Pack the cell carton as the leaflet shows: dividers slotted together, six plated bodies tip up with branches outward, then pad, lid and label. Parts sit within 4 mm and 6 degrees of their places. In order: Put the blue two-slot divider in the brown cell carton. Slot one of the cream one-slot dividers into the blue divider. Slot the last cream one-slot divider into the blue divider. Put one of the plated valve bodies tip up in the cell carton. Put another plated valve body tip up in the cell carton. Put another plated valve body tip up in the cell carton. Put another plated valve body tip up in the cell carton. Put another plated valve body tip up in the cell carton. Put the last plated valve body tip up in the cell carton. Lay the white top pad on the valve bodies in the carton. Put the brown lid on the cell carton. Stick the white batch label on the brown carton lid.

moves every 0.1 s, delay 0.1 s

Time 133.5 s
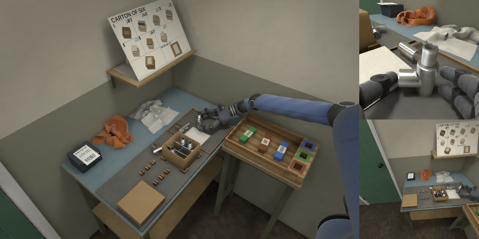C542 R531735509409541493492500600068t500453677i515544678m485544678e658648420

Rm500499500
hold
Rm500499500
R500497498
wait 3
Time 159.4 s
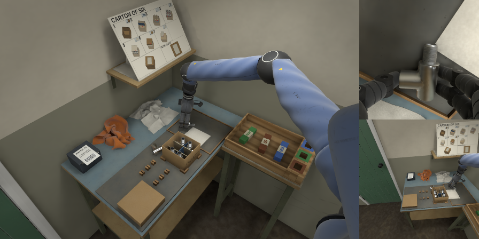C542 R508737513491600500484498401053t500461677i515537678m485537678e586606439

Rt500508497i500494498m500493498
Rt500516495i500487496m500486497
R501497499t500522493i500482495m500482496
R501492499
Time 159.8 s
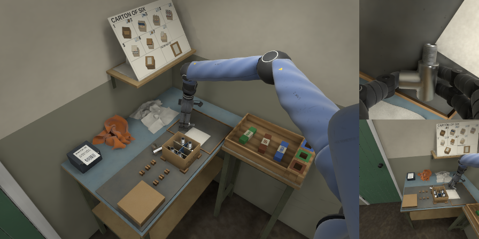C542 R508737513491600499484498401051t500464676i515537678m485537678e586606439

R500479497500501500500i500482496m500482496
R498461493500503500500
R497450487500507500500
R497449480500511500500
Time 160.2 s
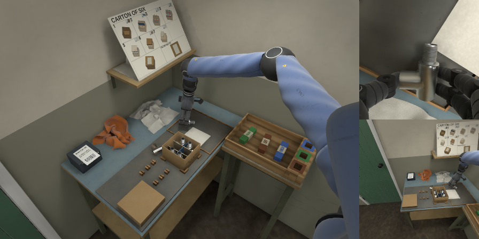C542 R508729512491600500482498402049t500465676i515536678m485536678e590601439

R496455474500515500500e515479499
R494460468499520499500
R492464463499523500500
R492469459499525500500
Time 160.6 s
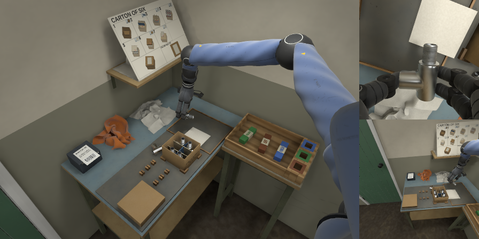C542 R506707500491600503456499410049t500465676i515536678m485536678e603589438

R492473455499527500500
R491477453499529499500e504494499
R490481452496530498500e492480497
R489485453492530496500e478472496
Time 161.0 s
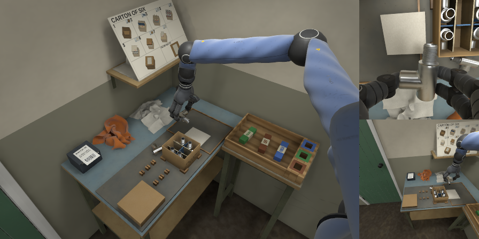C542 R503698483492599507426499433049t500465676i515536678m485536678e608586438

R490488455488529494500e468477497
R491491456483529493500e468485498
R492495457479528494500e474491498
R492498458477528496500e488510502
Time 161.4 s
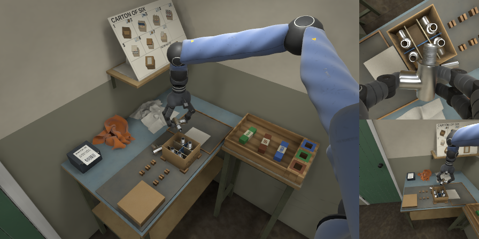C542 R499693463500600492404498472049t500465676i515536678m485536678e599575436

R493500458477528499500e507530506
R494504457478528501500
R495507457478528504500
R495510456478528506500
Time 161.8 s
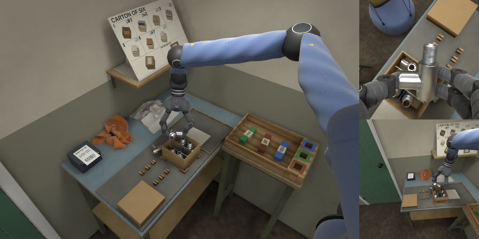C542 R496694441490590458402499521049t500465676i515536678m485536678e608589438

R495512458480527508500
R495513462483524509500
R496514465484522510500e557548487
R497517467486521511500e556545484
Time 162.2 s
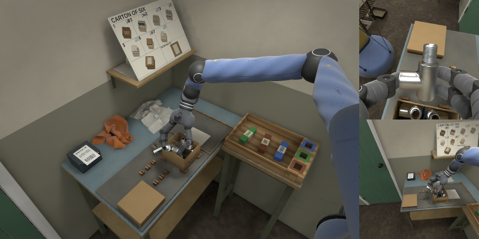C542 R493699424462575445417500556049t500465676i515536678m485536678e632611436

R497520468488521512500e554544481
R497522469490520512500
R498524471491518512500
R498529472492517512500
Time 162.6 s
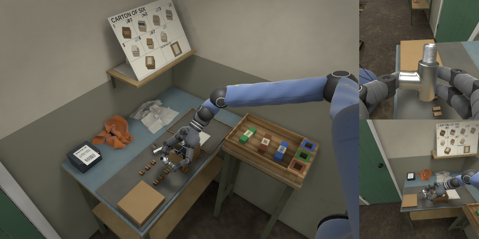C542 R491707412439560448435500576049t500465676i515536678m485536678e648623430

R498535475493516511500
R499542478495514510500e517533484
R500541484497510507500
R500533491498506504500
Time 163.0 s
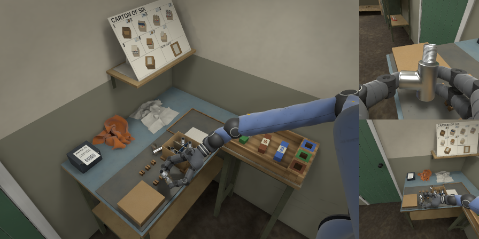C542 R489724401420544460455500589049t500465676i515536678m485536678e659641421

R500522496
hold
hold
hold
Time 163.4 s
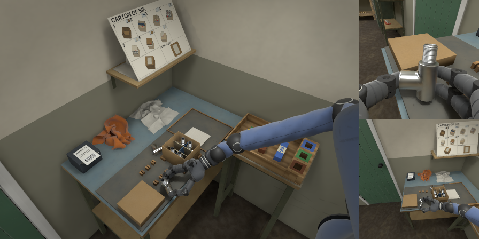C542 R489732400417541462458501591049t500465676i515536678m485536678e659644420

hold
R500500499t500515497i500485497m500485497
R500502499t500513498i500487497m500487497
R500502498t500511498i500489497m500489497
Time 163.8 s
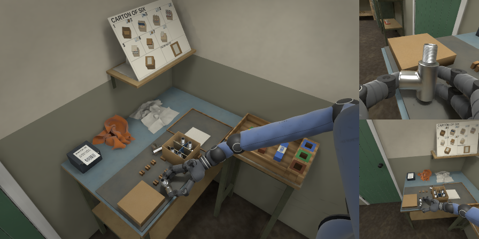C542 R489732400417541462459501591049t500464676i515536678m485536678e659645420

R500502498t500510499i500490498m500490498
R500503499501500501500t500509499
R500503499t500508498i500491498m500491498
R500498499i500492498m500492498
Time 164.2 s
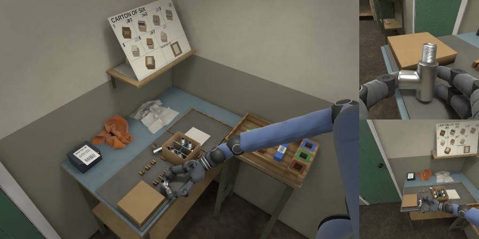C542 R489734400417540462458499591050t500463677i515535678m485536678e658646420

R500497499500500499500t500509498
hold
hold
hold
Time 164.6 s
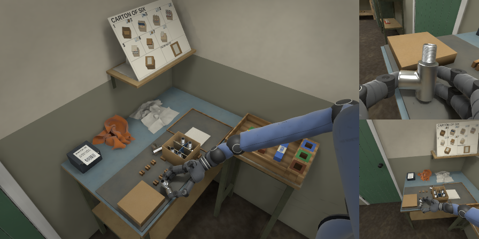C542 R489734400417541462458500591050t500463676i515536678m485536678e658645420

hold
R502500500
R504502501
R505502501t500508499i500493499m500493499
R506503501
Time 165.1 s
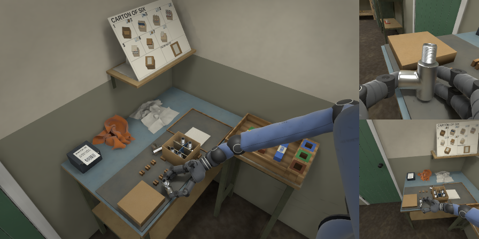C542 R491734400417541462458500591050t500463677i515535678m485536678e659645420

R505504501
R504503501
Ri500495499
R501501499
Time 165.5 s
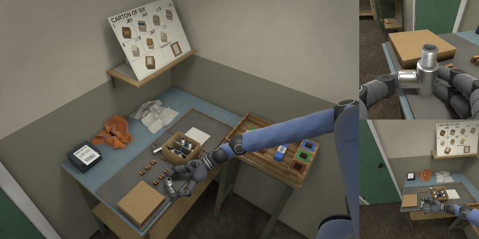C542 R492735401417541462458500591050t500463677i515535678m485536678e660645419

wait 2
R501502499t500504499i500497499m500497499
Rt500499500i500499500m500499500
Rt500498500i500501500m500501500
R500500499t500497500i500503500m500503500
Rt500497500i500504500m500505500
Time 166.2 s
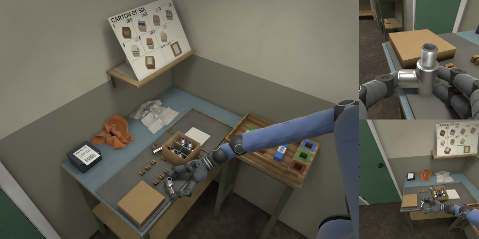C542 R492735401417541462458500591052t500461677i515535678m485536678e660645419

Rt500493500i500508500m500509500
Rm500511500
Rt500496500m500511501
Rm500510501
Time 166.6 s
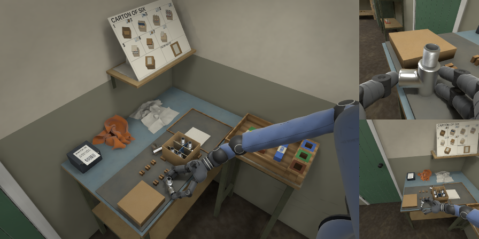C542 R492735401417541462458500591064t500455677i515542678m485540677e660645419

Rm500508501
R500499499m500508501
R500494499
R500487500
R498478503m500497500
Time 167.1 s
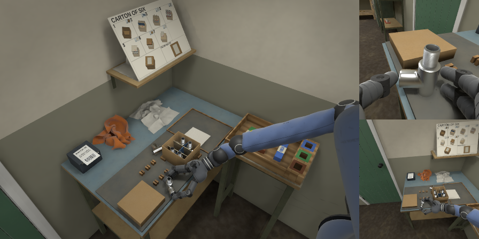C542 R492735401417541462458500591071t500454677i515544678m485550679e660645419

R497472506500500499500m500494500
R497475506503498493500
R498481504507496487500e488475513
R499485503509494482500
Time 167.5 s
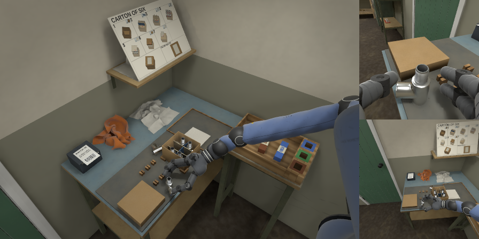C542 R492725403419545462458500591069t500454677i515544678m485546679e661640420

R501487502510494479500
R502488502512494478500
R502489501513493478500t500504500i500496500m500495499
R501489500513493477500t500512500i500488500m500488499
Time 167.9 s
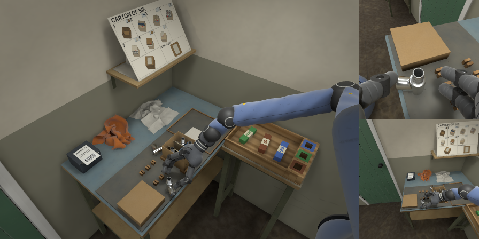C542 R493720405438571466451499587068t500454677i515544678m485545679e651629428

R501489500513494478500t500512500m500488500e443470521
R500489501514494478500t500512500i500488500m500488500
R501489501515494478500t500511500i500489500m500488500
R501490500515494478500t500505498i500496499m500497499
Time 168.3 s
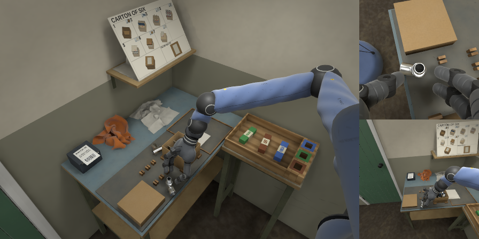C542 R494716407470593480442499581041t500468677i515531678m485531678e622614437

R501490500515494480500t500503500i500498500m500498500
R500491500512495483500t500504499i500498499m500498499
R500494499509496487500t500511497i500492498m500491498e450463501
R500496499506498493500t500501500i500500501m500499500e468468499
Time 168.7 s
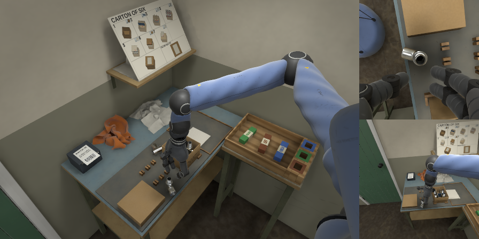C542 R496713408496600496436500577030t500474676i515526677m485526677e597601439

Rt500506498i500495499m500496499
Rt500496502i500501501m500501501
Rt500503500i500497500m500498500
Rt500496502i500502501m500501501
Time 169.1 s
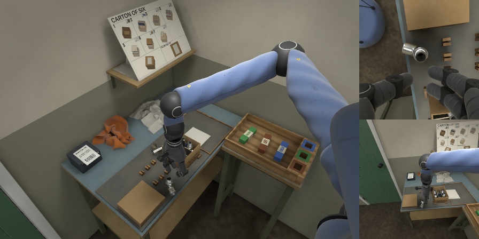C542 R496713408499600500435499576023t500478675i515523677m485523677e594598439

Rm500501501
R500500497
hold
hold
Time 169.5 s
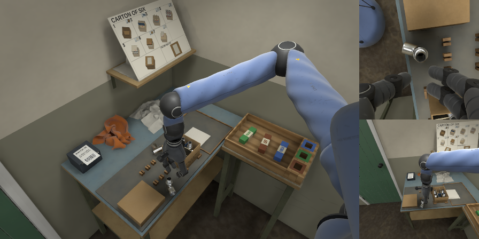C542 R496713408500600500435500576026t500475677i515524678m485524678e594598439

hold
R494501494e491493499
R489502490500499499500e481486498
R485503487e478492498
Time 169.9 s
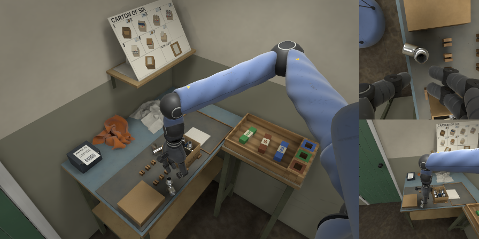C542 R495714407500600500435500576027t500475677i515524678m485524678e592597439

R485505487e482502499
R491508491
R498511496
R501509499
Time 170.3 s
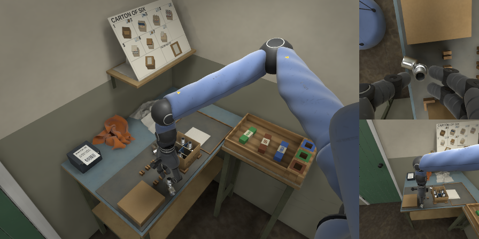C542 R490717402501600500434500575027t500475677i515524678m485524678e584595438

R500506499
hold
hold
Rt500504500i500496500m500496500
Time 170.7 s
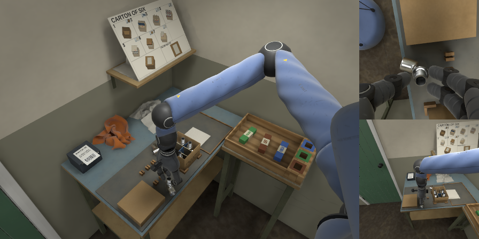C542 R490720402501600500434500575027t500475677i515524678m485524678e583598439

Rt500505500i500489500m500490500
Rt500505500i500490500m500495500
Rt500505500i500495500m500495500
Rt500505500i500497500m500496500
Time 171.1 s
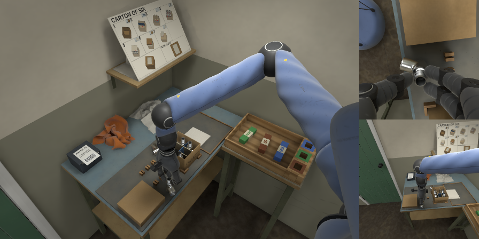C542 R490720402500600500434500575014t500480677i515515678m485517678e583598439

Rt500502499m500498499
Rt500504497i500495498m500497498
Rt500507496i500493497m500495497
Rt500509497i500492497m500494498
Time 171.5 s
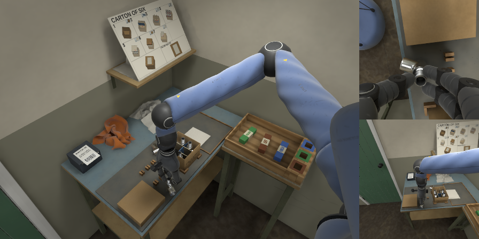C542 R490720402500600500434500575009t500482676i515514677m485515677e583598439

Rt500509497
Rm500494498
Rt500509497i500492498m500493498
Ri500492497
Rt500510496
Rt500511496i500491497m500492498
Rm500492497
R500498500
Ri500491496
hold
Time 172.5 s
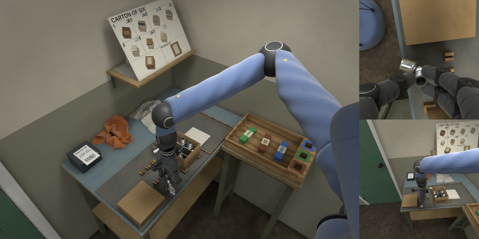C542 R490720403500600500434500575008t500483676i515513678m485514678e583598439

hold
R500491498
R501481499
R502465504500498500500t500513495i500490496m500491497e510480499
R504452510500496500500e515472498
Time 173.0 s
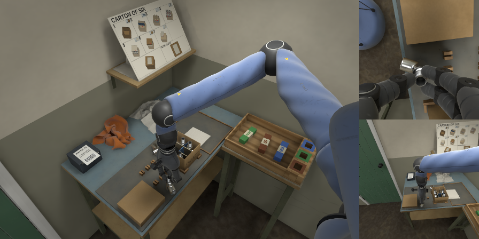C542 R490715403500600500434500575008t500483676i515512678m485514677e586593438

R508450518500494500500e523471498
R511455527500492500500t500513494e525475497
R514464536500490499500e528481498
R516472541500488499500e527483497
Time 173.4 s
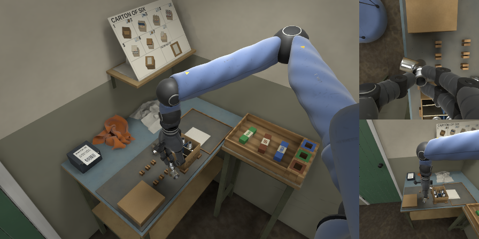C542 R494695413500600501426499567007t500483676i515512678m485514678e597581437

R518480544500487500500e525473494
R519486545500487500500e519465491
R519493547500486499500e515475493
R518502545501487500500e514496498
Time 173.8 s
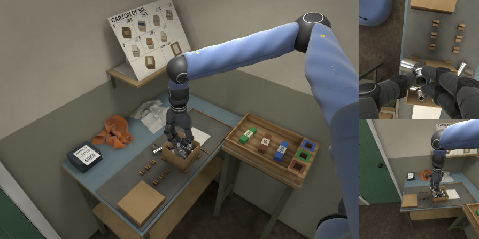C542 R502688434500600500414500551007t500484676i515512678m485514678e606569434

R514510533501491500500e510507501
R510513519501494500500e504509502
R504508507
hold
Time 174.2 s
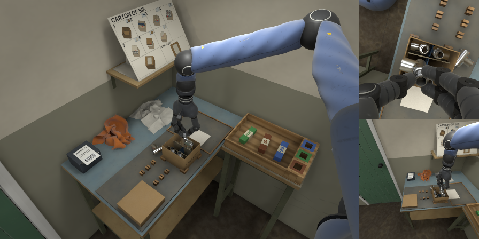C542 R508693447500600499408500539007t500484676i515512678m485514678e610571435

hold
hold
R499501498501500500500
R499505497502501501500
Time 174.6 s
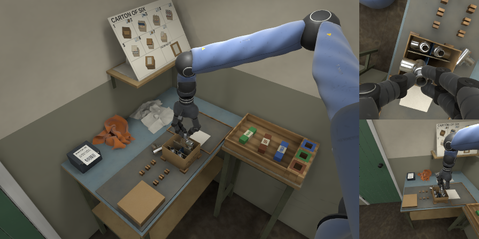C542 R508693447500600501408500539007t500484676i515513678m485514678e609571435

R499511496
R500515497
R500518498
R500519499e496512503
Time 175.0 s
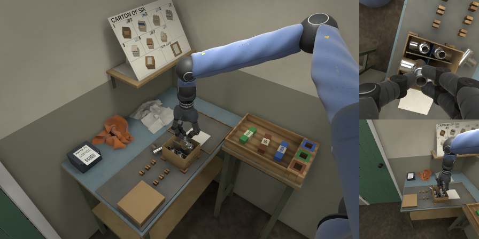C542 R508699447499600502408498540007t500484676i515513678m485514678e609574436

R500520499e496512503
R500521498e496514503
R500524498e496515503
R500524499e495516503
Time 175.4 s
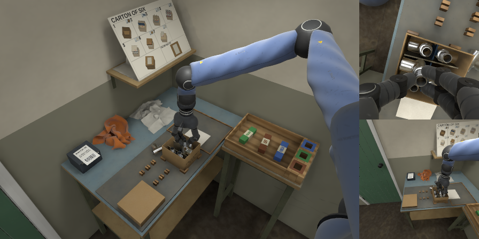C542 R508710447499600502408499540007t500484676i515513678m485514678e607581437

R500518498e496512502
R500511498e499510502
R500505498e500507501
R500503499
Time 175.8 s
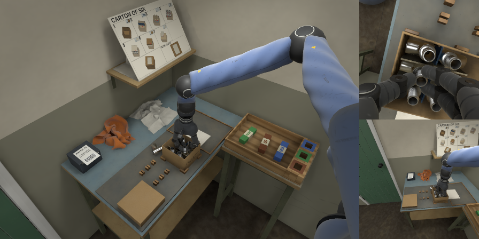C542 R507719447499600502408499540007t500484676i515513678m485514678e605585438

hold
hold
R499501498t500509497i500492497m500492497
Rt500503499i500497499m500497499
Rt500499500i500501500m500501500
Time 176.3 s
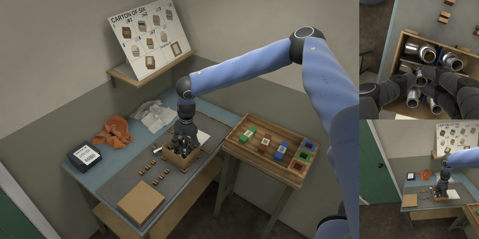C542 R507719447499600502408498540007t500483676i515512678m485514678e605585438

R500500499t500498500i500503500m500503500
hold
hold
R500498498i500501500
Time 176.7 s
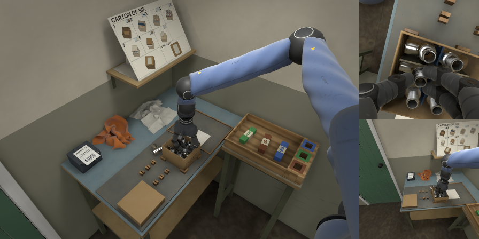C542 R507720447499600502408498540013t500481676i515515678m485517678e605585438

Rt500500499
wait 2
R500490499
R500479499
R499469498
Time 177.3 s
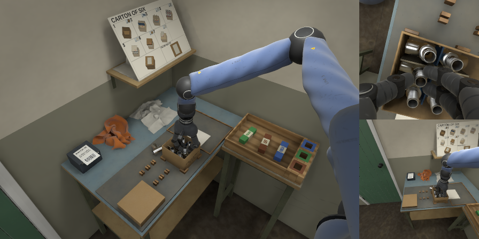C542 R507718447499600502408498540013t500480675i515515678m485517678e606584438

R498462499501499500500t500501501i500503500m500501500e504480496
R495455501500496500500t500500501
R491452502500492499500t500495501i500507500m500506500
R484454506500486499500t500486500i500514500m500514500e488476495
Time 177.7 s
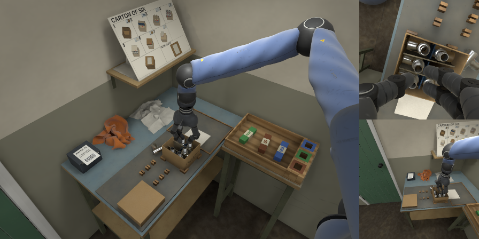C542 R507702447498600503407497537014t500481676i515517678m485517678e608576436

R477458509499480499500t500479500i500521500m500521500e479476495
R469468513499474499500t500475500i500525500m500526500e469481496
R464483516500469499500t500474500i500527500m500527500e461488497
R463503516500467499500t500478500i500523500m500523500e456497498
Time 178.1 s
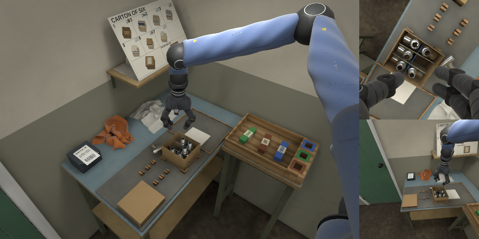C542 R497685452498600501400498508055t500460677i515537678m485537678e600565433

R465519515500468499500
R471531513500473500500
R477539510500479501500
R484545507501485500500e475533505
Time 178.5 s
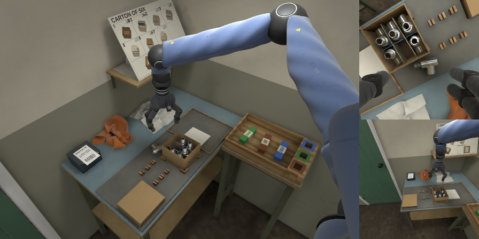C542 R480694459500600499409499458098t500439677i515560678m485560678e578569433

R488546504502489500500e483541507
R492548502501492501500e486540506
R495548501501495501500e488534504
R498539499e489526502
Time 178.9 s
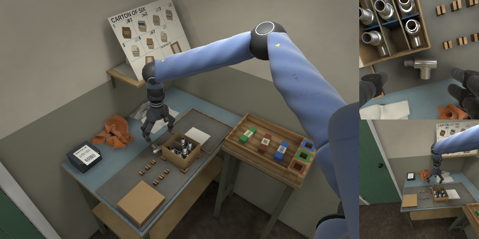C542 R475713462500600499417500444099t500439677i515560678m485560678e571581435

R500527499e495521502
R501513498501500501500e497512501
Re500507501
hold
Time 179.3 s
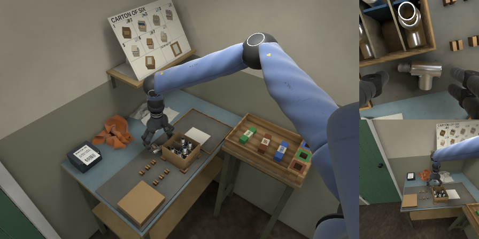C542 R474726462500600500418500442099t500439677i515560678m485560678e569589435

R500499499
hold
hold
R500504497500501499500
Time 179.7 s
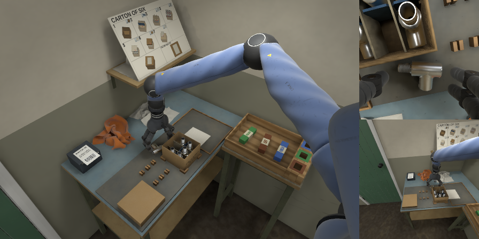C542 R474726462499600500418499442099t500439677i515560678m485560678e569589435

R501510495
R501514496
R500515498
R500514498
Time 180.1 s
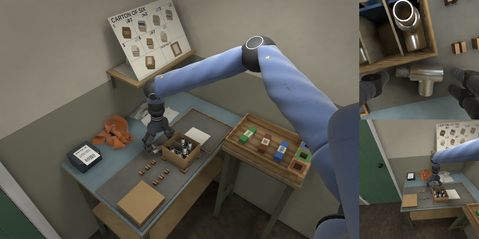C542 R475731461500600500418500443099t500439677i515560678m485560678e567593436

R500511499
R500507499
R500504498
R500501498
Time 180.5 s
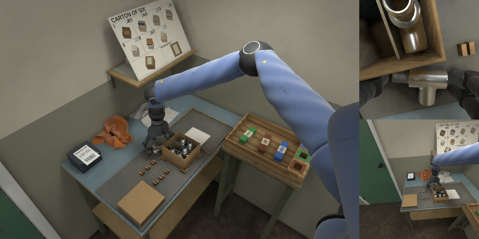C542 R475736461500600500418500443099t500439677i515560678m485560678e567596436

Re495502499
hold
hold
Rt500506500i500496500m500496500
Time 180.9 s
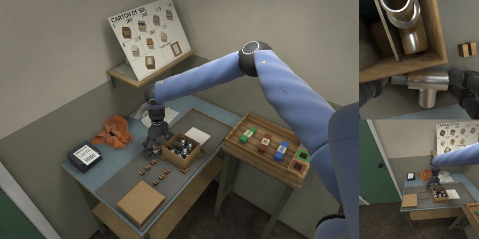C542 R475737461500600500418500443099t500439677i515560678m485560678e566595436

Rt500514500i500488500m500488500
Rt500512500i500488500m500488500
Ri500488500m500488500
Rt500501500i500499500m500499500
